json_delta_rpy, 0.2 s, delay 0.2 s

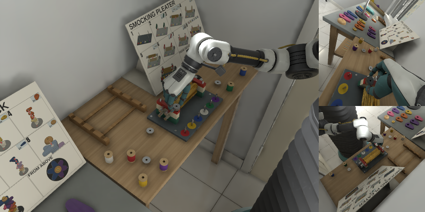R 445 -327 96, 0 0 -100, 80 60 0, 18, tips 12 24 124, 18 67 126, 7 45 70, -10 41 62, -21 40 56. Base. Camera 538 358 789, -4 -70 -71, -100 2 3

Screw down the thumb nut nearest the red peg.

{"arm": {"grip": 0.01, "thumb": {"thumb_x": 4.8, "thumb_y": 5.7, "thumb_z": -0.8}, "index": {"index_x": -2.1, "index_y": -5.1, "index_z": -1.8}}}
